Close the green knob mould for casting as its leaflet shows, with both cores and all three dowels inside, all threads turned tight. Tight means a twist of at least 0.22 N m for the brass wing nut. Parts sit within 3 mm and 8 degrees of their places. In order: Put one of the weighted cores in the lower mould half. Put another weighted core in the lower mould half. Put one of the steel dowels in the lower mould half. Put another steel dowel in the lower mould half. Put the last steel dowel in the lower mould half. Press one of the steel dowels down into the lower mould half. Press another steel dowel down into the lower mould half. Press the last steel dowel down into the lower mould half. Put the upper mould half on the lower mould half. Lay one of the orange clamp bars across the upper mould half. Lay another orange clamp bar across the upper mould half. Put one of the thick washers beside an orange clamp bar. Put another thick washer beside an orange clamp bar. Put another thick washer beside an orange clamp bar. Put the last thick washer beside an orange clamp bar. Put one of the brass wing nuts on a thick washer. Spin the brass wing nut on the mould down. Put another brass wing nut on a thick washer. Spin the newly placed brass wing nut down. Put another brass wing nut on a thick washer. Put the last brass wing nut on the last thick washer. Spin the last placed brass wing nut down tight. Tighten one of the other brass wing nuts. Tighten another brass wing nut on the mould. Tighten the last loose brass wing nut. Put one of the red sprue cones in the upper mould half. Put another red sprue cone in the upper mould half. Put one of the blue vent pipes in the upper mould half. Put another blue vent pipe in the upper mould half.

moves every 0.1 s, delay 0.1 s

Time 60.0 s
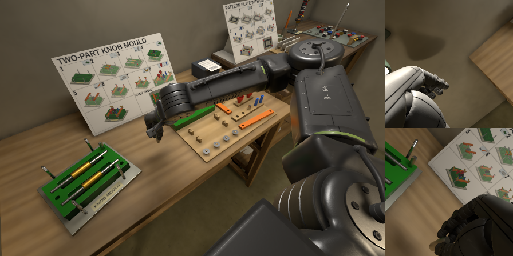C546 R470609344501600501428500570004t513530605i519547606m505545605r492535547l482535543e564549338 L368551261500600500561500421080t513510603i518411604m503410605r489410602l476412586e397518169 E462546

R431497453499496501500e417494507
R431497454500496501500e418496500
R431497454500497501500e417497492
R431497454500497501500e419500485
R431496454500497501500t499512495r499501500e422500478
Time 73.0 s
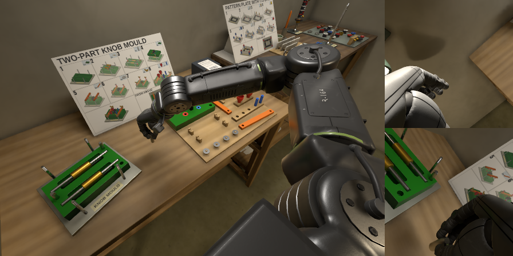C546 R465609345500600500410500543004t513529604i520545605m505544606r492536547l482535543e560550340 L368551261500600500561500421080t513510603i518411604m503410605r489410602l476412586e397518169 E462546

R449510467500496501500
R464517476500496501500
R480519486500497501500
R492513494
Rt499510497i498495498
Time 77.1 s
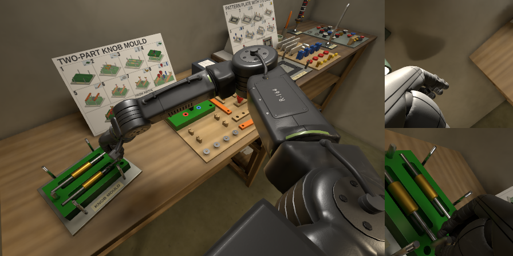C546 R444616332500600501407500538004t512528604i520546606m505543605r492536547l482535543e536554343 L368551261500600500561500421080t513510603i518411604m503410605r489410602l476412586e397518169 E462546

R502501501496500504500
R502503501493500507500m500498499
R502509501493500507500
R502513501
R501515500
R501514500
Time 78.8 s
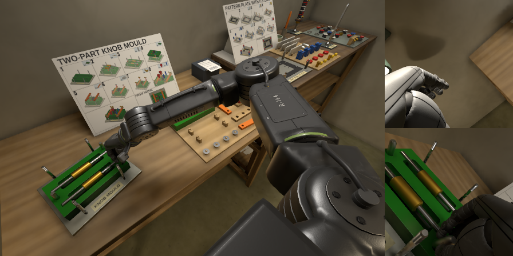C546 R443622333493600494408496538003t512528604i521545605m505542604r492536547l482535543e539559343 L368551261500600500561500421080t513510603i518411604m503410605r489410602l476412586e397518169 E462546

R501491499e499493500
R501488500t502508498i497493498m500498500e501490501
R502487500i497493497
R502490500
R502493500
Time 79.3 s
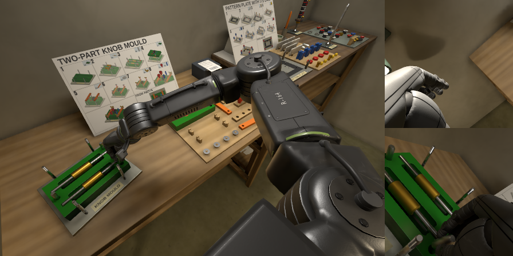C546 R444619333494600494407496538004t512529604i520546606m505543606r492536547l482535543e540556343 L368551261500600500561500421080t513510603i518411604m503410605r489410602l476412586e397518169 E462546

hold
hold
hold
R499500497505500497500
R498501496509500495500
R498506496509500495500
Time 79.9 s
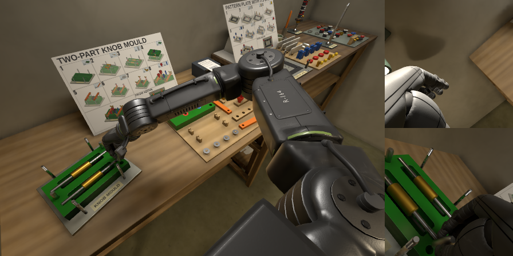C546 R444617333494600495408497538004t513528605i519546605m505543605r492536547l482535543e540555343 L368550261500600500561500421080t513510603i518411604m503410605r489410602l476412586e397518169 E462546

R500511497506500497500
R501514498
R501514499
R501511500
R501507500
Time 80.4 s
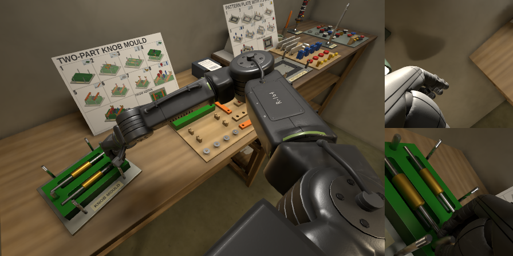C546 R444621332499600503407498538004t513528605i519546605m505543605r492536547l482535543e536557343 L368551261500600500561500421080t513510603i518411604m503410605r489410602l476412586e398518169 E462546

R501506500t501511497
R501506500t501512496
Rt502513495i499492497m500499499
hold
Rt502513496
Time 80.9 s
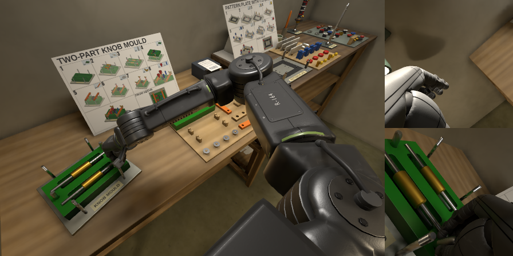C546 R443622332499600504407497538003t512528605i519546605m505542605r492536547l482535543e535558343 L368551261500600500561500421080t513510603i518411604m503410605r489410602l476412586e397518170 E462546

hold
R501502500t501506499i499496499
R501499499t501500500i499500500m500500501
R501498499t500499500i500501500m500501500
Rt500499500i500502500m500502500
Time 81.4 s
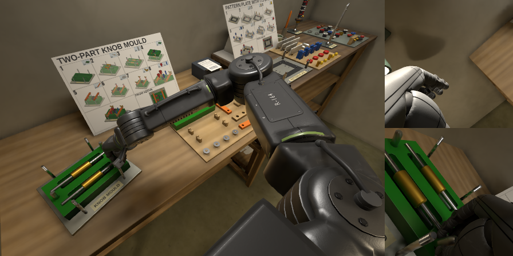C546 R443622332499600503407498538005t512527605i520547605m505542605r492536547l482535543e535558343 L368551261500600500561500421080t513510603i518411604m503410605r489410602l476412586e397518169 E462546

R501497500t500498500i500502500m500503500
R501494500t500497499i500502499m500504500
R501486500t501492500i500509500m500513500r500500502l500499503
R501473499i500510500m500513500r500499503e502482500
R502464499500495502500t501496500r500498504l501498505
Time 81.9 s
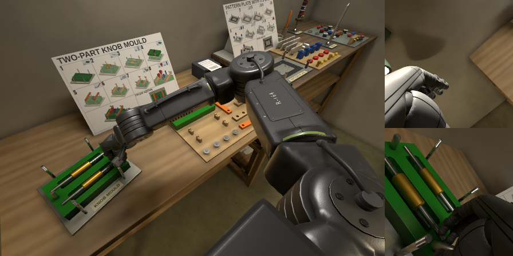C546 R443620332499600503407498538019t512521604i520553605m505552605r492535548l482535544e536557343 L368550261500600500561500421080t513510603i518411604m503410605r489410602l476412586e397518169 E462546

R505460497501486506500t501500500r500499505l500499503
R508473496502478511500t500501500l500500502
R510494495501472514500m501501500r500500503l500500501
R510513496500470514500l500500501
R508521496498469514500r500500502l500500501
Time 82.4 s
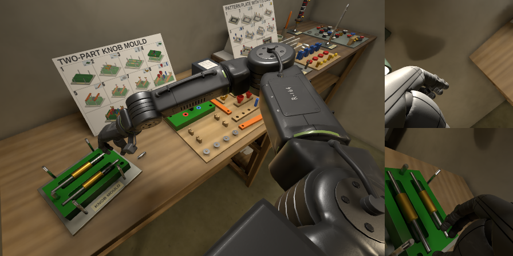C546 R445610331486599503402486513026t513520604i520559605m505559605r492534554l482533548e544552343 L368551261500600500561500421080t513510603i518411604m503410605r489410602l476412586e397518169 E462546

R505517499498475513500l500500501e507495499 Le500499502
R502509501499485509500l501499502
hold
hold
hold
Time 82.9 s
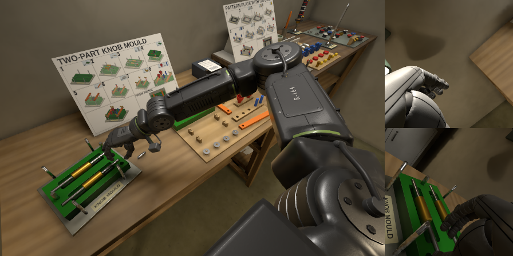C546 R446615330473596496405473487026t513520604i520559605m506559605r492534556l482532550e548552342 L368551261500600500561500421080t513510603i518411604m503410605r489410602l476412586e397518169 E462546

hold
hold
hold
hold
R501500498
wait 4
Rt513504500i500509501m500504501r500500501
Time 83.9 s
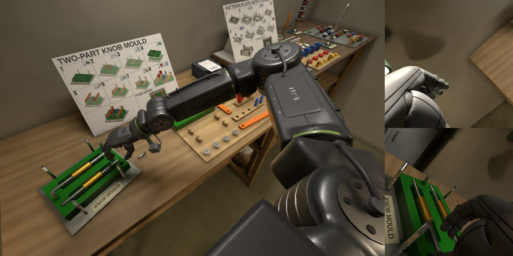C546 R446615330474596496405473487026t513520604i520559605m506559605r492534556l482532550e548552342 L368551261500600500561500421080t513510603i518411604m503410605r489410602l476412586e397518169 E462546

Rt533521493i501528498m500519503r499500514l500499503
Rt542538481i502546489m499547497r497522540l497506523
Rt529549468i502548478m498557485r493566538l490535537
Rt504555460i501531480m498545480r495582512l480563521
Rt490537472i500516486m499520487r496564486l486560500
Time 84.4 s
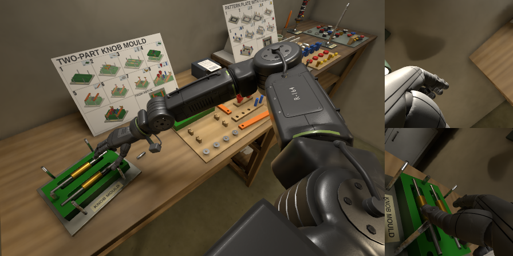C546 R446616330473596496405473487038t560561582i522610592m505613599r487575602l474549585e548552342 L368551261500600500561500421080t513510603i518411604m503410605r489410602l476412586e397518169 E462546

R500499499t491514490i500503497m499509492r500521490l496537485
Rt496500502i499486510m500496503r500503497l500510493
Rt499491510i497442514m500457517r502477513l502498501
Rt494482517i495421486m501417500r504435506l506464512
Rt484475518i496439458m501421464r506420472l514436494
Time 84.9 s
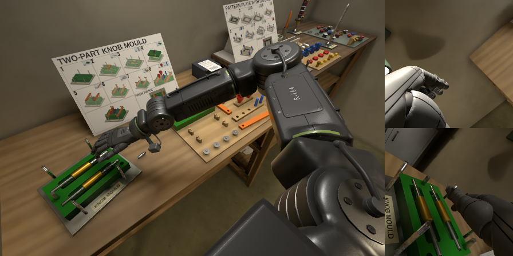C546 R446615330474596496405473487000t549580570i521579600m504598604r487601597l467595579e548552342 L368551261500600500561500421080t513510603i518411604m503410605r489410602l476412586e397518169 E462546

Rt481481511i498474460m499454451r504444450l514442467
Rt487487506r502482457l514472461
Rt494496500i500500495l505496476
Rt498497501i500501496m500500494l500499494
R501501499t499497501m500501496r500500498l500500498
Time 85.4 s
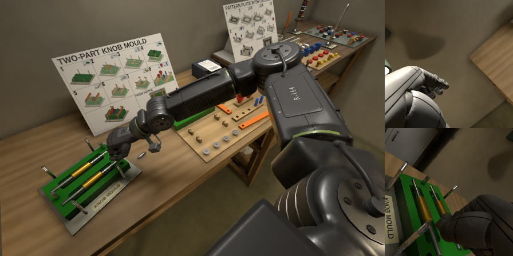C546 R446615330474596496405473487000t530558585i517535556m504533558r492532551l482531549e548552342 L368551261500600500561500421080t513510603i518411604m503410605r489410602l476412586e397518169 E462546

R502509499l500501498
R503517500l500501498
R503523500
R502523500l500500499
R502519499
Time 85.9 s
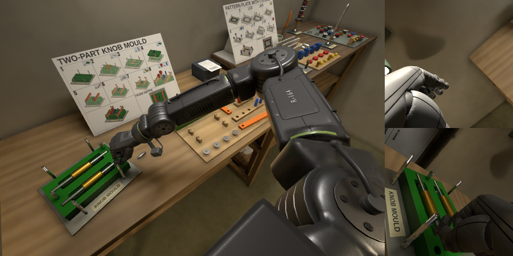C546 R446620330474596496404473487000t530555586i517536553m504534554r492532549l482532546e548554342 L368551261500600500561500421080t513510603i518411604m503410605r489410602l476412586e397518169 E462546

R501514499
R500509499
R499507499
R499507500
R500508500
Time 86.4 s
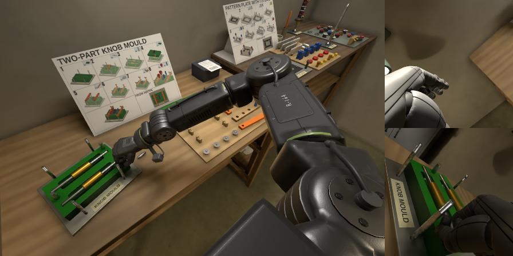C546 R446626330474596496404473487000t530554586i517536553m504534554r492531549l481532546e547559342 L368551261500600500561500421080t513510603i518411604m503410605r489410602l476412586e397518169 E462546

R500508500
R501508500
R501508500
R501508500
hold
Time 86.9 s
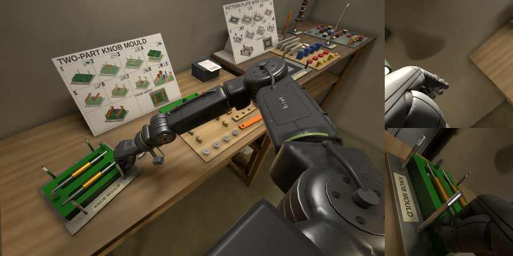C546 R446630330473596496405473487000t529555585i517536553m504534554r492531549l481532546e546561342 L368551261500600500561500421080t513510603i518411604m503410605r489410602l476412586e397518169 E462546

hold
Rt499498502
Rt499498503
Rt499497504
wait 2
R501501499t500496505
R501500498
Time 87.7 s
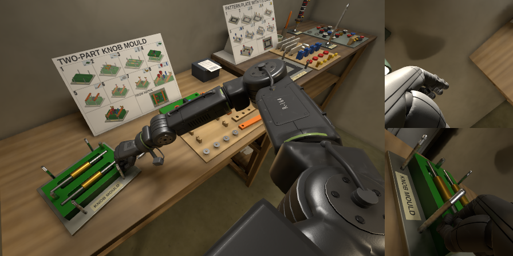C546 R446631331473596496405473487000t529557583i517536553m504534554r492531549l481532546e546561342 L368551261500600500561500421080t513510603i518411604m503410605r489410602l476412586e397518169 E462546

R502496498t500495506
R502489498
R502477499
R501467499t500498502e504478501
R501468499t500502498e504479500
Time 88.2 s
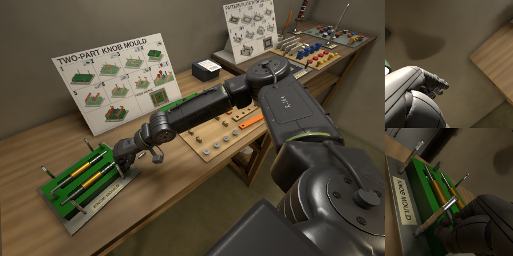C546 R446626330474596496404473487000t529552589i517536553m504534554r492531549l481532546e547560342 L368551261500600500561500421080t513510603i518411604m503410605r489410602l476412586e397518169 E462546

R501476499t500503497e502483500 Le500498501
R501486499e501489500
hold
Rt500501499
hold
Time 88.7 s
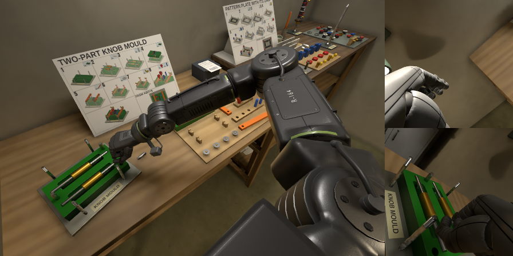C546 R446619330474596496404473487000t529554587i517536553m504534554r492531549l481532546e548554342 L368552261500600500561500421080t513510603i518411604m503410605r489410602l476412586e397518169 E462546

hold
R500506499
R500512500500501500500
R501516500
R501515500
R501512499
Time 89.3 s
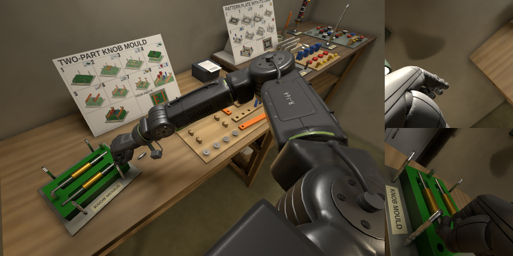C546 R446623330474596496404473488000t529554586i517536553m504534554r492531549l481532546e548557342 L368552261500600500561500421080t513510603i518411604m503410605r489410602l476412586e397518169 E462546

R500511499
R500509499
R499508499
R499507499
R499508499
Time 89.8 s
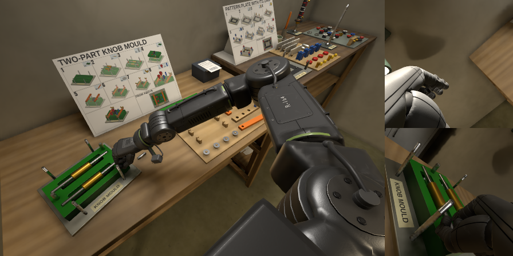C546 R446627330474596496404473488000t529554586i517536553m504534554r492531549l481532546e547560342 L368552261500600500561500421080t513510603i518411604m503410605r489410602l476412586e397518169 E462546

R500508500
R501509500
R501508501
R501508500
R501505500
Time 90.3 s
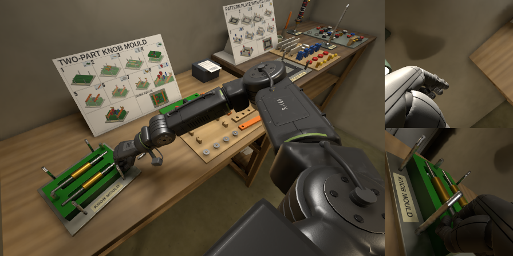C546 R445631330473596496404473488000t529555585i517536553m504534554r492531549l481532546e546562342 L368552261500600500561500421080t513510603i518411604m503410605r489410602l476412586e397518169 E462546

R501504500501500500500
hold
Rt500498502
Rt500497503
Rt500496504
hold
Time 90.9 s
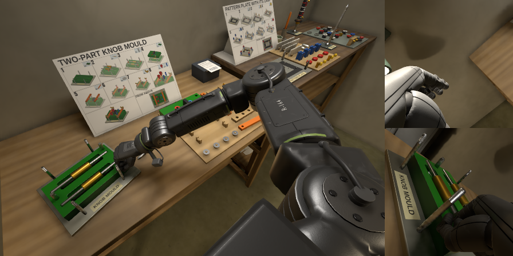C546 R445632331473596497405473488000t529557583i518536553m504534554r492531549l481532546e546563342 L368552261500600500561500421080t513510603i518411604m503410605r489410602l476412586e397518169 E462546

R501502499t500496505
R502501498t500495505
R502498497t500495506
R502493497t500495506
R502483498t500495506
R501471499
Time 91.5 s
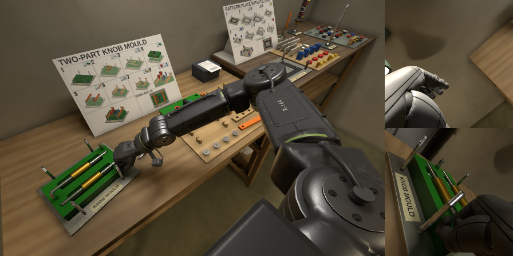C546 R445630330473596497404473488000t529554587i517536553m504534554r492531549l481532546e546563342 L368552261500600500561500421080t513510603i518411604m503410605r489410602l476412586e397518169 E462546

R501466499t500500499e502474501 Le501499501
R501471499t500503497
R502482499t500503496
hold
hold
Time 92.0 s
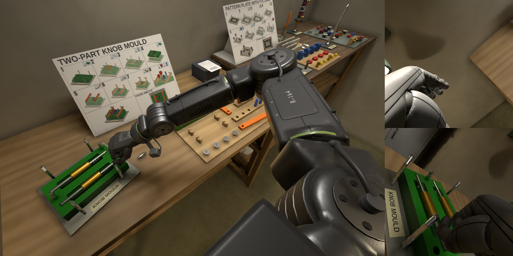C546 R446619330473596497404473488000t529554586i517536553m504534554r492531549l481532546e548555342 L368552261500600500561500421080t513510603i518411604m503410605r489410602l476412586e398518169 E462546

hold
R501509499
R502518498499499500500
R501521498
R501516499
R499511500
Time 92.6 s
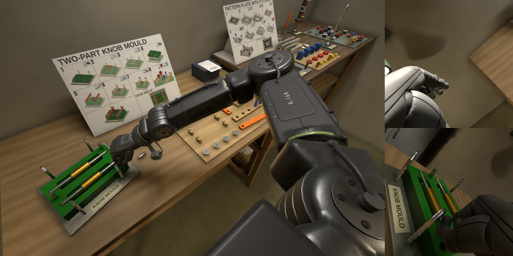C546 R446624330474596496404473487000t529554586i517536553m504534554r492531549l481532546e547557342 L368552261500600500561500421080t513510603i518411604m503410605r489410602l476412586e397518169 E462546

R498508500
R497507501
R499508501
R500509501
R501509500
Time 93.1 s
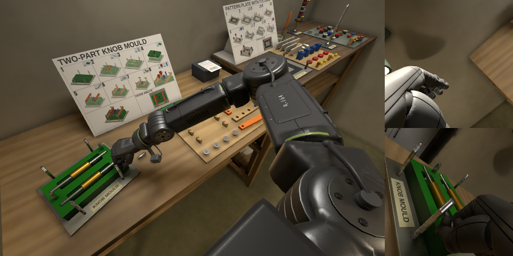C546 R445628330474596496405473487000t529554586i517536553m504534554r492531549l481532546e545559343 L368552261500600500561500421080t513510603i518411604m503410605r489410602l476412586e398518169 E462546

R501508500
R501507500
hold
R501503499
hold
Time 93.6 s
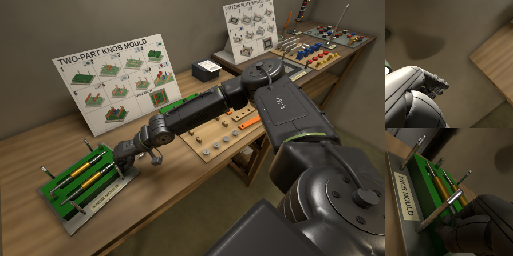C546 R445631331473596496405473487000t529555584i517536553m504534554r492531549l481532546e544561343 L368552261500600500561500421080t513510603i518411604m503410605r489410602l476412586e397518169 E462546

Rt500499502
hold
Rt500498503
hold
R501500498t500498504
R501497498t500497504
R501492498t500497504
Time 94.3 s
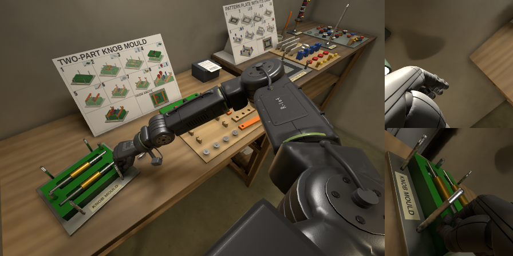C546 R445631330473596496405473487000t529556584i517536553m504534554r492531549l481532546e544561343 L368552261500600500561500421080t513510603i518411604m503410605r489410602l476412586e397518169 E462546

R501484498
R501475498
R501475499t500501499
R501483499t500501498
hold
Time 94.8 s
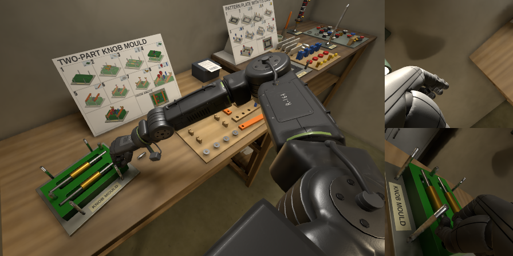C546 R445624330474596496405473487000t529554587i517536553m504534554r492531549l481532546e546558342 L368552261500600500561500421080t513510603i518411604m503410605r489410602l476412586e398518169 E462546

hold
Rt500501499
hold
Ri500499501
Rt500496505i500495510
Rt499478516i500500534m501501503r500500501
Rt489454520i499526550m501502506l500500501
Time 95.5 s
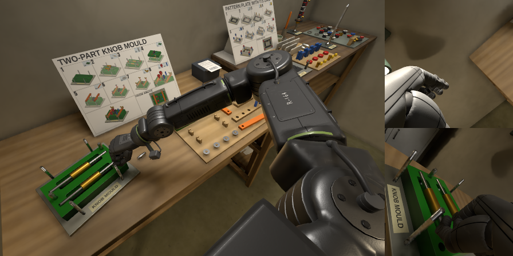C546 R445623330474596496404473487000t529554587i517533556m504534554r492531549l481532546e546556342 L368552261500600500561500421080t513510603i518411604m503410605r489410602l476412586e398518169 E462546

Rt487448512i496556539m501501506r500501504l501500501
Rt486457501i496552517m500501505l501501503
Rt491476496i497530499m500501503
Rt495489497i498510497l500501502
Rm500501501r500501501
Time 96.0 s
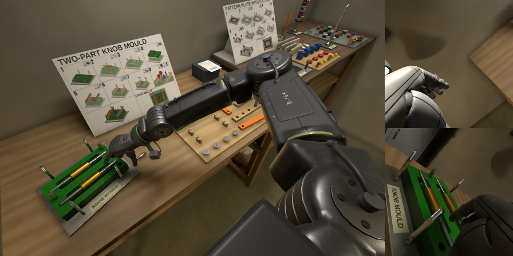C546 R445623330474596496404473487055t515493604i513586605m505536561r492532553l482532548e546556342 L368552261500600500561500421080t513510603i518411604m503410605r489410602l476412586e398518169 E462546

Rl500500501
Rr500501501
hold
Rr500501501
hold
Rr500500501
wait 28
R501498500500501500500t500502501i500499501
R503492504495508497500t500511502i500493501
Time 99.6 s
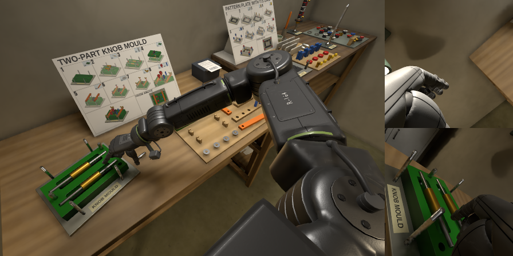C546 R445623330474596496404473487060t513489603i512587605m505536562r492534556l482533550e546556342 L368552261500600500561500421080t513510603i518411604m503410605r489410602l476412586e398518169 E462546

R506487509489515495500t500517501i500488501
R513489518483522493500i500488500
R519497527480526493500t500509500i500489500
R523506533478528494500t500510500i500489500e518501498
R524511534478528496500t500513500i500488500
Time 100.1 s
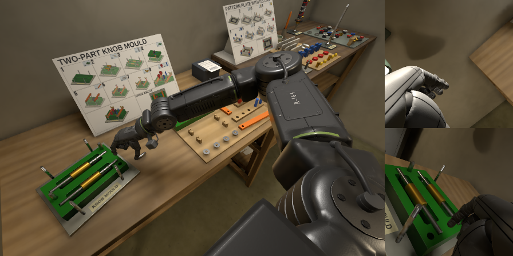C546 R449620336479596483403481516034t513507605i512570606m505536562r492534556l482533550e550556342 L368552261500600500561500421080t513510603i518411604m503410605r489410602l476412586e398518169 E462546

R522514530477528498500t500511500i500488500
R519515525477528500500t500508500i500494500
R514516518477528502500t500503500i500496500
R510515512479527503500t500500499i500496499
R506511506485519503500t500505498i501492498m500500499r500500498l501500499
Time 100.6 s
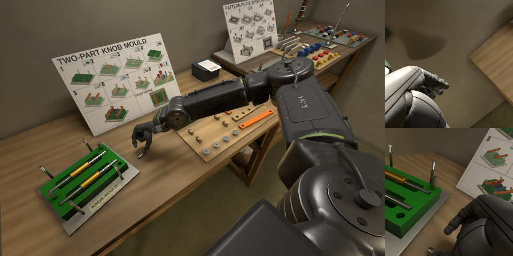C546 R457625347468587462418495558015t513520605i513558606m505536562r492534556l482533550e558559340 L368551261500600500561500421080t513510603i518411604m503410605r489410602l476412586e398517169 E462546

Rt500501500i500499500m500500501r500501500l501500500
Ri500502501m500500501r500500501
R501500500500501500500t500499501r500500501l500500501
hold
hold
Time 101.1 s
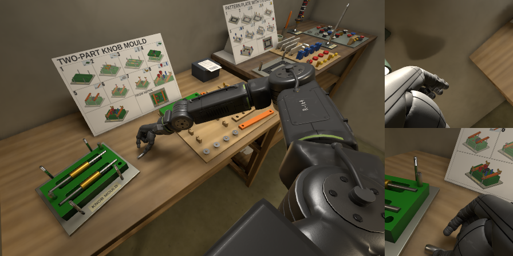C546 R457627348461582458427500568013t513521605i513557606m505536563r492534556l482533550e560562340 L368551261500600500561500421080t513510603i518411604m503410605r489410602l476412586e398517169 E462546

hold
R501501499500499500500
R500503499500496500500
R499505500e493497502
R499506501500497500500e493497502
R500506500e493498502
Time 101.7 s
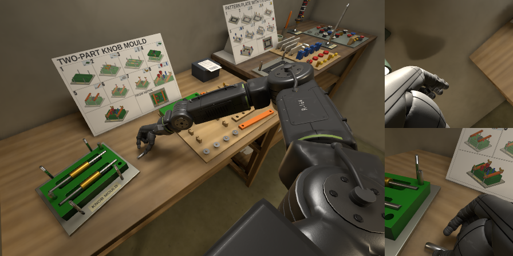C546 R457628348463582457425500566013t513521605i513557606m505536563r492534556l482533550e559562340 L368551261500600500561500421080t513510603i518411604m503410605r489410602l476412586e397517169 E462546

R501507500e495503501
R501506499e496502501
R501507499
R501507499
R500507499
